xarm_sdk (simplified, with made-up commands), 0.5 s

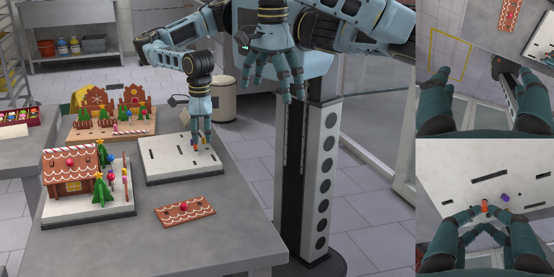R 338 16 72, 0 -1 -100, -57 -82 1, 6, tips 18 -11 131, 19 11 131, -19 5 130, -19 -6 130. L 358 329 300, 0 0 -100, 0 -100 0, 112, tips 19 66 131, 19 -66 131, -19 -66 131, -19 66 131. Base. Camera 916 945 563, -49 -77 -41, -83 56 -4
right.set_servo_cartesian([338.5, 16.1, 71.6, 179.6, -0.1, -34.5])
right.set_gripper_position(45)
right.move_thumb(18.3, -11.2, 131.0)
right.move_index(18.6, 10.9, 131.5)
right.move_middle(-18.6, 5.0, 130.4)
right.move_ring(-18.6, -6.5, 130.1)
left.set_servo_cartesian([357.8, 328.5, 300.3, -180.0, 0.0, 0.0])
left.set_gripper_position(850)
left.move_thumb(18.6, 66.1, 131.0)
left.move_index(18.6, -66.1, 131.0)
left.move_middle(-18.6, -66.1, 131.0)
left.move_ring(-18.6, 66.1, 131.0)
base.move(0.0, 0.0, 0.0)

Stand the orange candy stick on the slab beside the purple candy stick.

right.set_servo_cartesian([337.3, 16.6, 61.0, 178.4, -0.1, -34.6])
right.set_gripper_position(0)
right.move_thumb(18.4, -1.7, 127.3)
right.move_index(15.6, -4.1, 124.5)
right.move_middle(-18.6, -6.2, 125.1)
right.move_ring(-18.6, 4.7, 124.8)
left.set_servo_cartesian([357.9, 328.5, 300.3, -180.0, 0.0, 0.0])
base.move(0.0, 0.1, 0.0)
